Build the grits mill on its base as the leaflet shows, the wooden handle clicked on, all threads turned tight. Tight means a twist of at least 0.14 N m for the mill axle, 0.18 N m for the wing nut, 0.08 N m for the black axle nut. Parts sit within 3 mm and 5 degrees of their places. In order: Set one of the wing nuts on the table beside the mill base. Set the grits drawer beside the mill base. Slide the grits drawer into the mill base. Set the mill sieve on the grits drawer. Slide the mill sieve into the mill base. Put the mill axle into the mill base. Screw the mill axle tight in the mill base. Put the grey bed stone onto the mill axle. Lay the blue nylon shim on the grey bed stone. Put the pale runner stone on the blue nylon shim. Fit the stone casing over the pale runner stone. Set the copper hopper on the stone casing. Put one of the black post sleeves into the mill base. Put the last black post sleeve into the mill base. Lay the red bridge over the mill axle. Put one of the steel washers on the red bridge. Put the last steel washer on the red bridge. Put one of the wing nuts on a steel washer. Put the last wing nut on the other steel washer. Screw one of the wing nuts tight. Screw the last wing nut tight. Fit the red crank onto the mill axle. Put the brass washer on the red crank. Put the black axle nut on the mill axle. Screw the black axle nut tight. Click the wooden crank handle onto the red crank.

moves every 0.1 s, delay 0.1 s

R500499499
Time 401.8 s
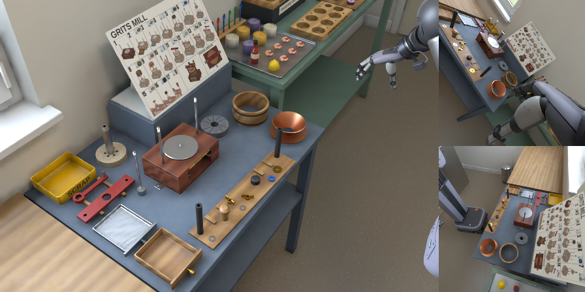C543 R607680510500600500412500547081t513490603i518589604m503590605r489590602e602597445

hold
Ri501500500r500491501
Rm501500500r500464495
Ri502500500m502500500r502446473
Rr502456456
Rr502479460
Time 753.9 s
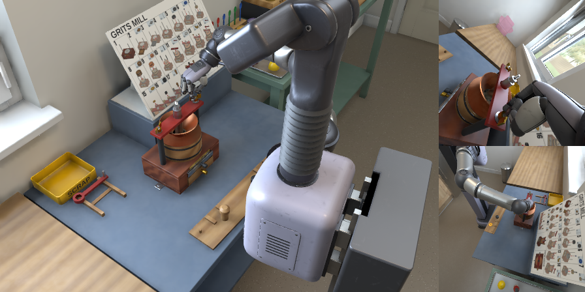C543 R475699518486598490419483445000t518537568i515538604m505537562r492534556e550649485

R511500523
R521500514i500502501
R526500502i500498500
R523499490i501496499
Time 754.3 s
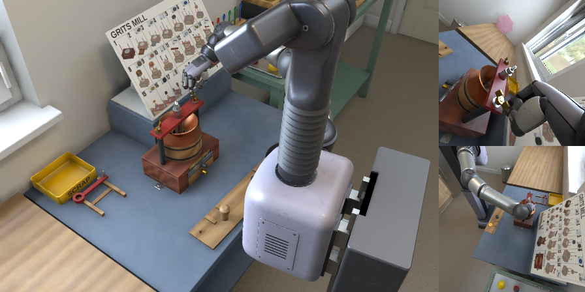C543 R477699525485598490419482445000t518537568i514546606m505537562r492534556e544649486

R517500480i501493498
R506499474i501493498
R494499473i500497499
R483499480i500499500
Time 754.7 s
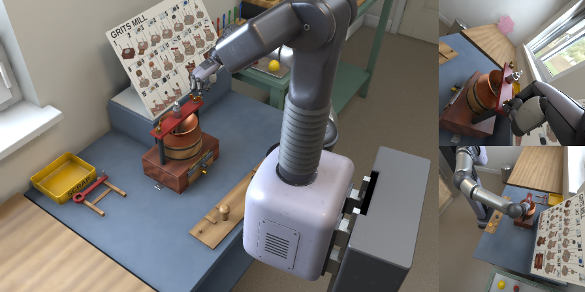C543 R482699520485598491418483445000t518537568i515539604m505537562r492534556e553649485

R475500490
R475500503
R479500514
R490499521
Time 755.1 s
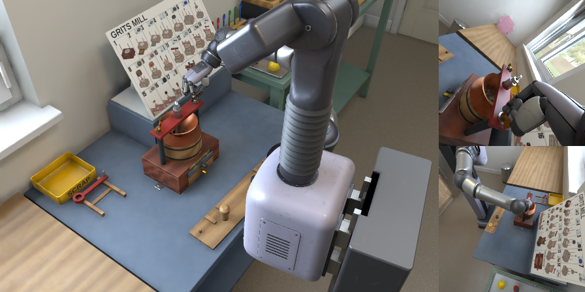C543 R476700517486598490419483445000t518537568i515536603m505537562r492534556e552649485

R501500525i499504501
R514500521i499503501
R523500512i500501500
R525499499i500502500
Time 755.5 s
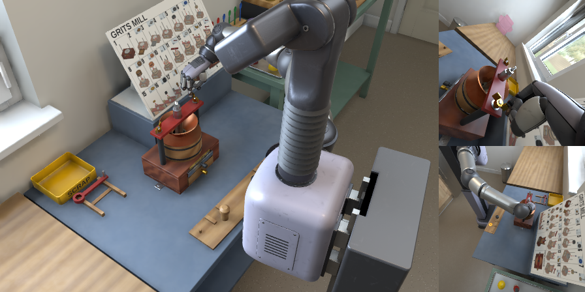C543 R475700524485598490419482445000t518537568i514544606m505537562r492534556e544649486

R523499487i500499500
R514499478i501497499
R504499471i501495499
R491499473
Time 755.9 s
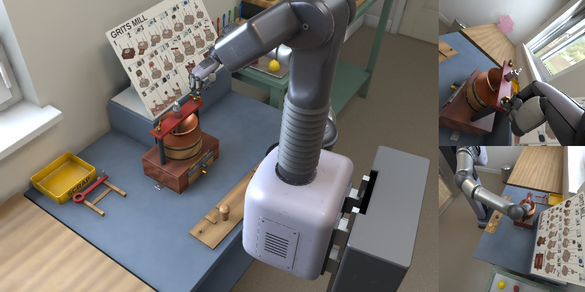C543 R482700522485598491418483445000t518537568i514543605m505537562r492534556e551649485

R480499481i500498499
R474500495i500499500
R474500506
R483500517
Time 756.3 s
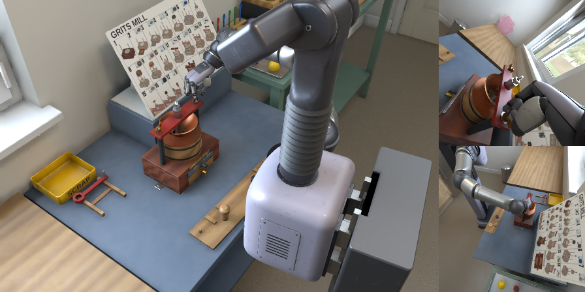C543 R477700516486599491418483445000t518537568i515537603m505537562r492534556e553649485

R492500523i499504501
R505500524
R516500519
R524500508i499503501
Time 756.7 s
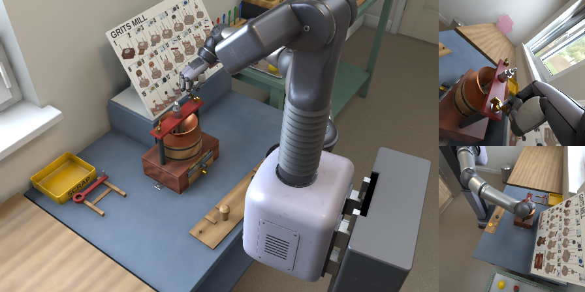C543 R474700523485598490419483445000t518537568i514542605m505537562r492534556e544648486

R526499496i500498499
R521499484i501495498
R512499476i501491497
R500499472i501494498
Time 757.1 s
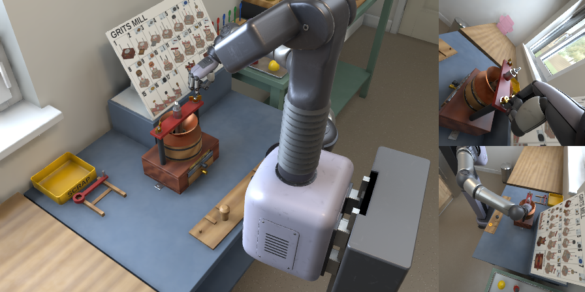C543 R481700523485598491418483445000t518537568i514542605m505537562r492534556e549649485

R488499475
R478500485i500502501
R474500497i500502501
R477500509i500501500
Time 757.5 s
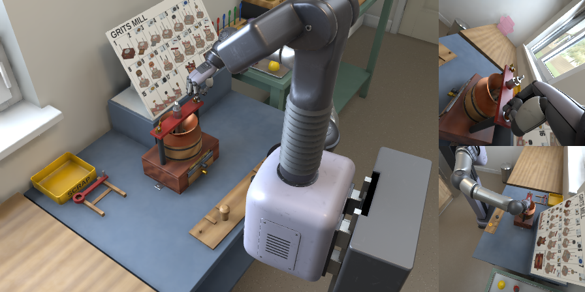C543 R478700516485599491418483445000t518537568i515536603m505537562r492534556e554649484

R484500519i500501500
R496500524i500501500e473505503
R508500524i499501501
R519501517i500497499
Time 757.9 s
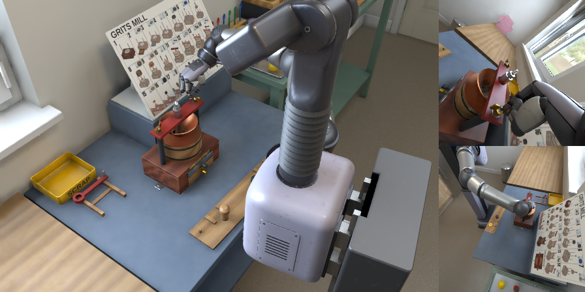C543 R474700521485598490419483445000t518537568i515539604m505537562r492534556e545648485

R525500506i500498499
R525500491i501495498
R519499479
R508499474
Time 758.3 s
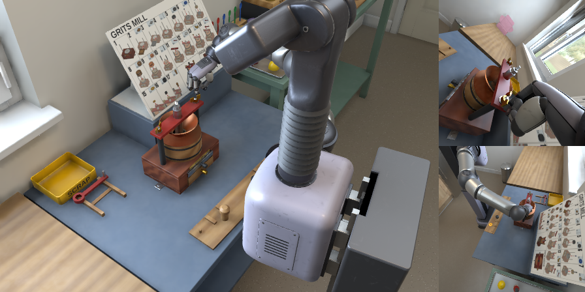C543 R480700523485598491418483445000t518537568i515539604m505537562r492534556e547650485

R497499475i501495498
R488499481i501495497
R482500488i501496498
R481500496
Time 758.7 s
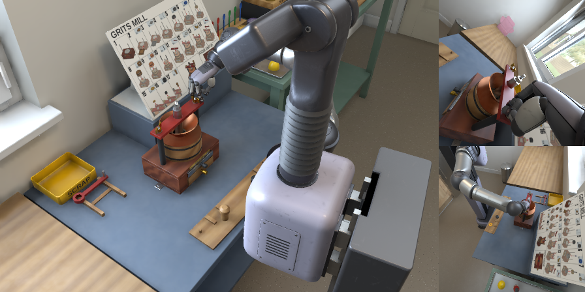C543 R480700517485598491418483445000t518537568i516531600m505537562r492534556e555650484

R482499501
R485499505
R487499507i500502501
R490500507
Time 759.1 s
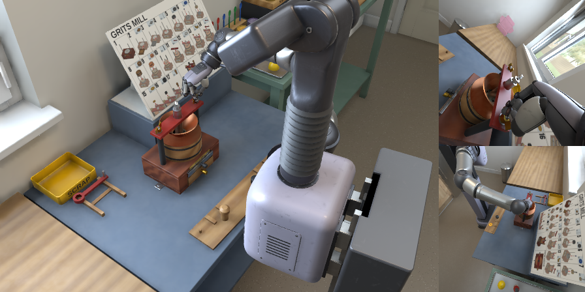C543 R476700516486599490419483445000t518537568i516529599m505537562r492534556e551649485

Ri500502501
Ri500501501
R494499507
hold
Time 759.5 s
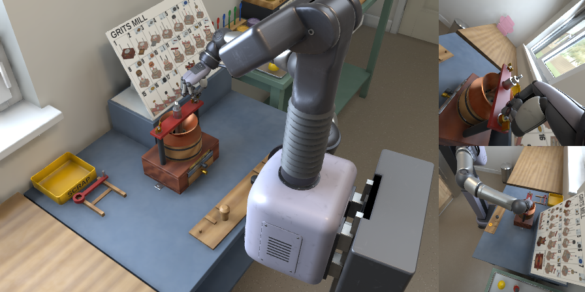C543 R475700516486599490419483445000t518537568i516529599m505537562r492534556e549649485

Ri499503501
R495500502i499503501
R497499498
R500494497i498503502
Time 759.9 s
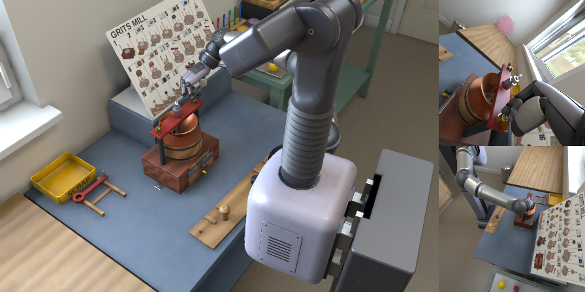C543 R475700516486599490419483445000t518537568i517530599m505537562r492534556e549649485

R501487495500500500500
R501481494i498504502
R500478494
R501483496i498503501
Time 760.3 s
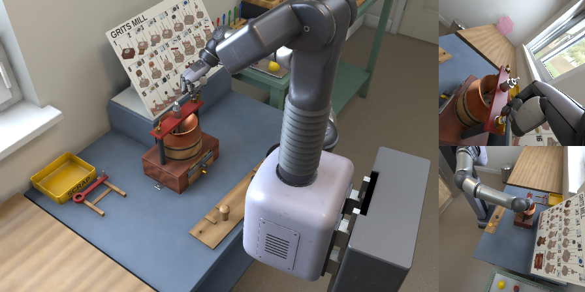C543 R475697515486599490419483445000t518537568i516533601m505537562r492534556e552649485

R501489498i499503502
Ri499503502
Ri500502501
Ri499503501
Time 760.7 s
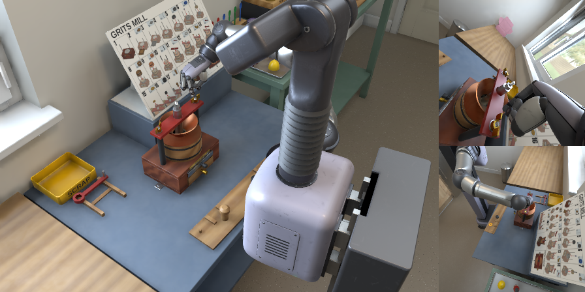C543 R475694515486599490419483445000t518537568i515538604m505537562r492534556e553648485

Ri500502501
Ri500501500
R500494499i500501501
R500489499
R500485499
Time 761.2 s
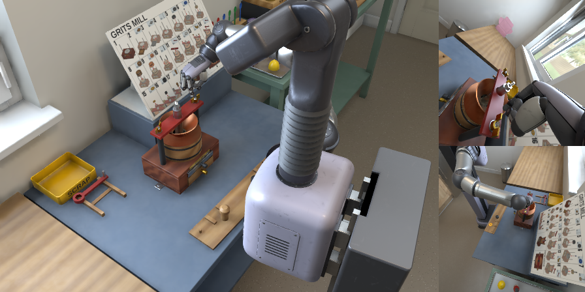C543 R476693515486599490419483445000t518537568i515539604m505537562r492534556e553648485

R500485499
R500489499
hold
hold
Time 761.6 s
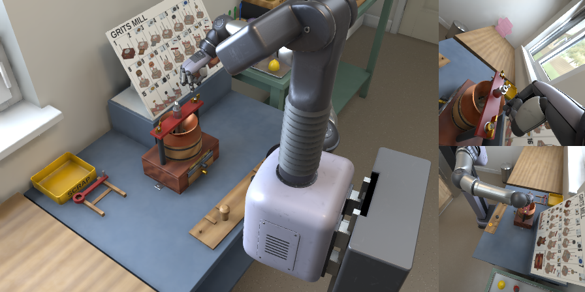C543 R476689515486599490419483445000t518537568i515539604m505537562r492534556e553647484

hold
hold
Rt500500502i499504502m500500501
Rt499499515i499516504m500501510
Rt497484532i500532504m499509527
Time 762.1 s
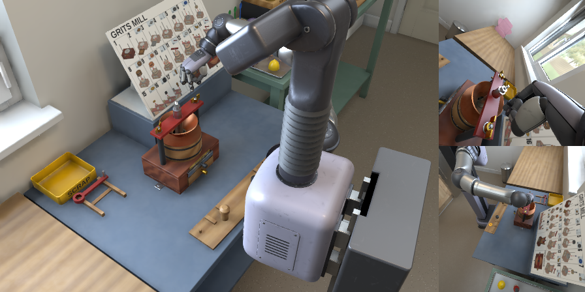C543 R476689515486599490419483445000t518537569i515541605m505537563r492534556e553647484

Rt496464534i503541500m499533539
Rt496455521i504534497m500550532
Rt498466506i505522496m501541516
Rm501525502
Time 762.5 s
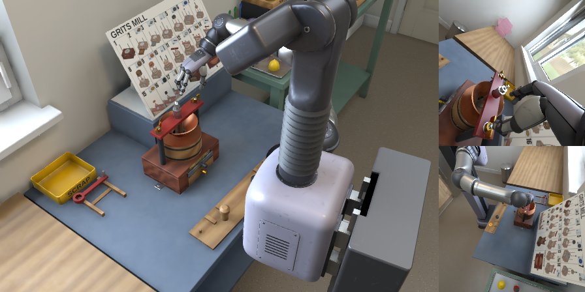C543 R476689515486599490419483445064t513501605i517582606m504573605r492534556e553647484

Rt500493498m501510499
hold
hold
hold
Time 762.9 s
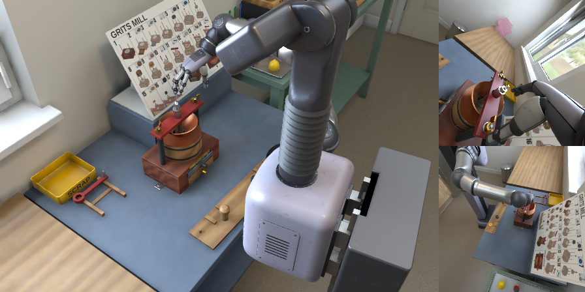C543 R476689515486599490419483445081t513490603i519588605m505589605r492534556e553647484

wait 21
R499499499t500502501i501499500m500498500
R494500501500503500500t499515502i501491501m500490501
R488501503500506500500t500517501i500488500m500487500
R478503504500511501500i500490500m500488500
R469504502500516501500t500510500i500491499m500489500
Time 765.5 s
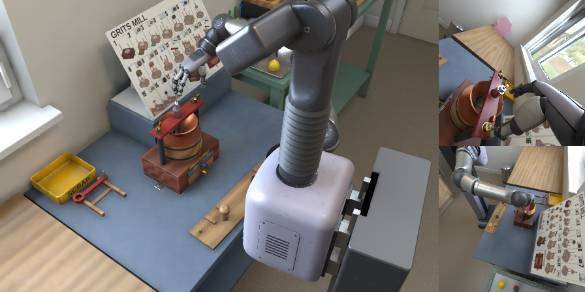C543 R474689515486599490417483446067t513500605i520579606m505581605r492534556e552647485

R459506494500522502500t500514500i500489500m500488500
R450507485500528502500t500515500i500489500m500488500
R441509475500534502500t500512500i500488500m500488500
R435511469500537503500t500503500i500490500m500490500e488495501
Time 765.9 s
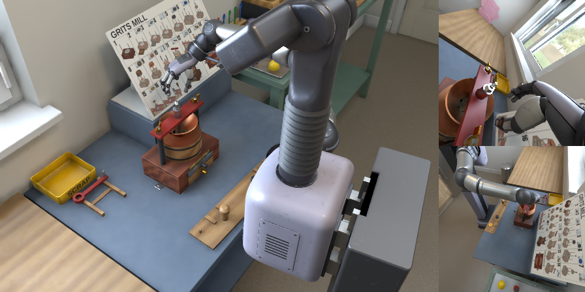C543 R463691515483598493408482465039t513516605i520567605m505567605r492534556e550646485

R435514466500535504500t500502500i500494500m500495500e479492501
R439517466500531504500t500503499m500498499
R445520467500526504500t501519495i499491498m500492497r500500498
R450524468501523504500t500506499i500496499m500496499r500500499
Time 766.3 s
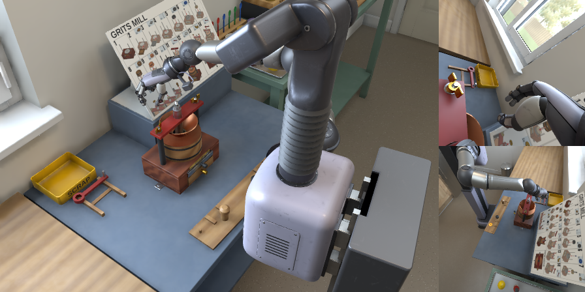C543 R443696506481598500402481502025t513521604i520558605m505558605r492534556e544644485

R454529468501520503500t502516494i499490497m500491497r500500498
R455534467500518503500t499491502i501504501m500503502r500500501
R453543465500518503500
R451551462500518503500
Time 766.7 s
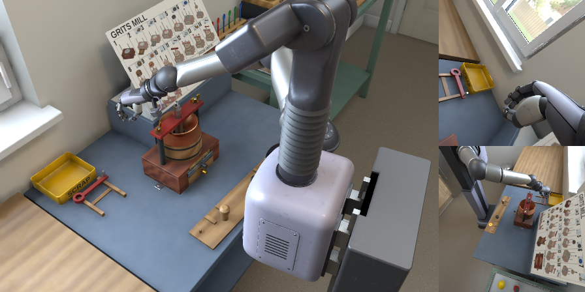C543 R428705497480598506405479524004t514534601i519550604m505551603r492534554e529640484

R449558460500518503500
R449560459500518503500i500501500
R452560460501517502500
R456557463501516502500
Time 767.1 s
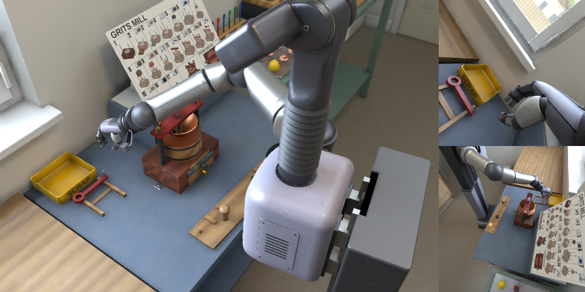C543 R413722486480597510412478541021t512523604i520557605m505556605r492534555e510651478

R463550468501514501500
R471542475501511501500
R482533483
R490525490500504501500
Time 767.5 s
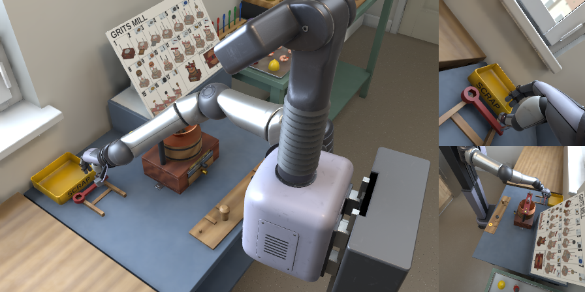C543 R400739475481597513419477554022t512522604i520557605m505556605r492534555e493665465

R497515495
hold
R500502499
hold
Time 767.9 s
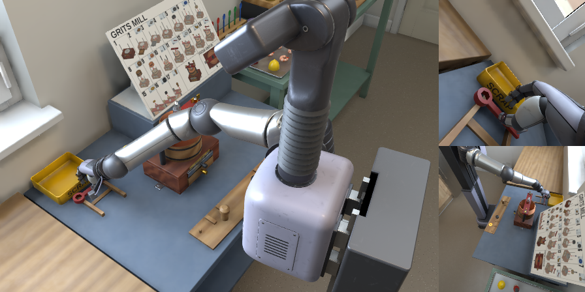C543 R398746473480597514421476557022t512522604i520557605m505556605r492534555e489670459

hold
R501505500
R502511499
R503515499
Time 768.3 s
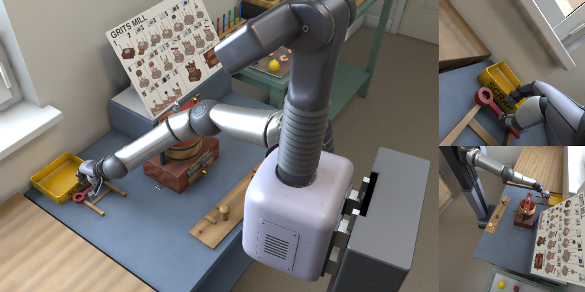C543 R397746473480597514422476557022t512522604i520557605m505556605r492534555e489670459

R502515498
R501511499
hold
hold
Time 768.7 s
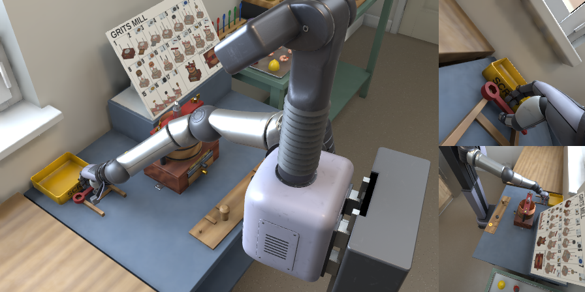C543 R398751473481597514421476557022t512522604i520557605m505556605r492534555e489673457

Rt500504500i500496500m500495500
Ri500495500
Rt500504500m500495500
Rt500504500i500495500m500494500
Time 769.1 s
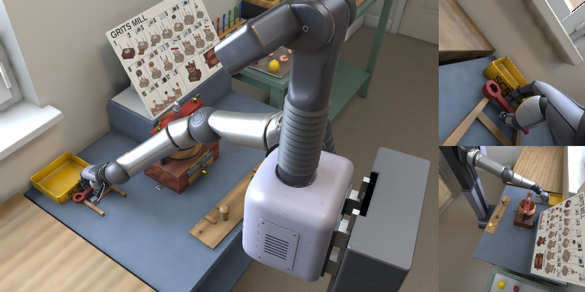C543 R398752473480597514422476557016t512525604i520554605m505553606r492534555e489674456

Ri500495500m500494500
Rt500499500i500495500m500500499
Rt501508497i499496498m500495497r500500499
Rt502519493i498493497m499491495r500500498
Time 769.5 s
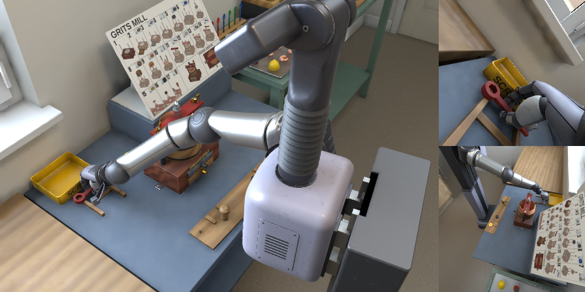C543 R398751473480597514422476557012t512526605i521550606m505550606r492534555e489674456

Rt503526489i497490495m499488494r500500497
Ri498490496
R501498499t503523490r500500498
R500493499i499489496r500500498
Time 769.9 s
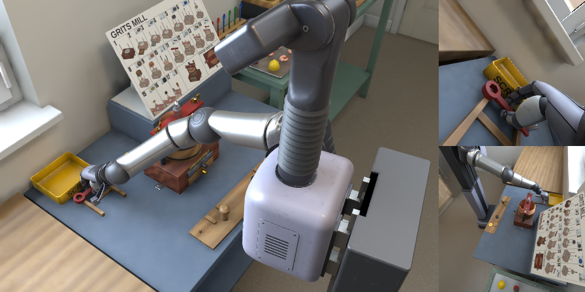C543 R398752473480597514421476557009t512528604i519550605m505549605r492534553e489674456

R500486499r500500498
R500481499
R501480499r500500498
R501485498
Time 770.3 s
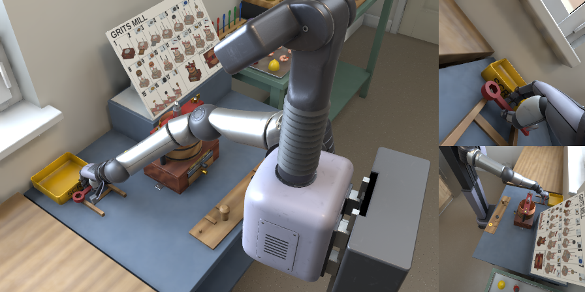C543 R398749473480597514422476557009t512528604i521549605m505549605r492534550e489672458

hold
Rr500501498
hold
hold
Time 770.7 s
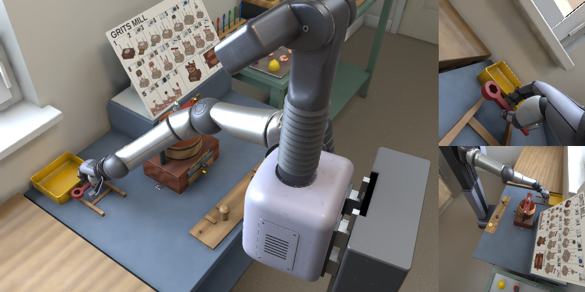C543 R398745473480597514422476557009t512528604i521549605m505549605r492534549e490669460

hold
Rr499501499
R501498499
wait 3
R502490500
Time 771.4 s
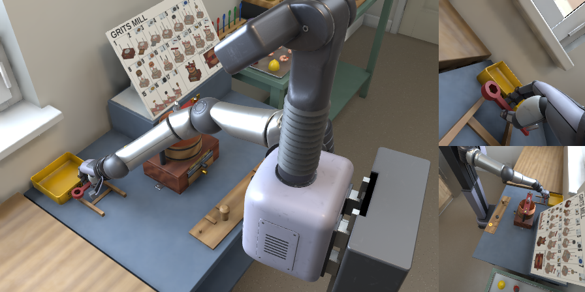C543 R398745473480597514421476557009t512528604i521549605m505549605r491536547e490669460

R506481502
R515470507
R526464513500501499500e527474533
R536457519
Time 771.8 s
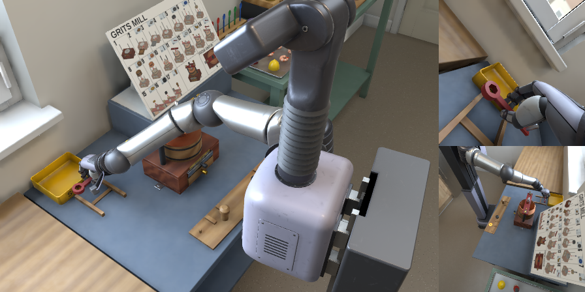C543 R400740474480597514422476557009t512528604i521549605m505549605r491536547e492666463

R543453522
R546451524
R548450524
R548450524
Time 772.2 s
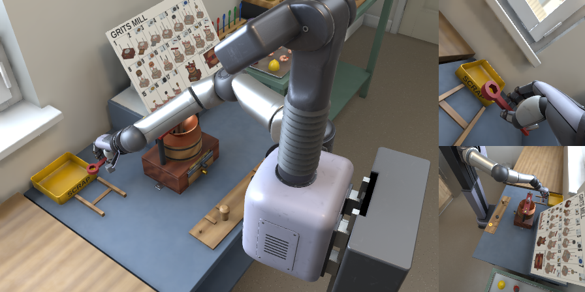C543 R413726482481597514422476558009t512528604i521549605m505549605r491536547e504656475

R548450524499501499500
R548451524
R548451524
R548451524500500498500
